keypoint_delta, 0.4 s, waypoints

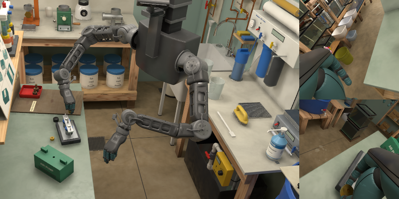R -332 1260 1736, 0 100 1, 53 1 -85, 10, tips 15 29 124, 15 63 126, 7 44 64, -10 42 57. L -51 1154 1234, 0 100 -1, 54 1 84, 16, tips 15 -25 124, 15 -69 126, 7 -43 74, -10 -40 66. Base. Camera 1342, 6 54 84, 99 -12 0

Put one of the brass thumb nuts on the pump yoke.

R491456472498501480504500518t501517496i503484495m500501499r500500499 L500500500498500496503500503t500500500i500500500m499500500r500500500 B500500500
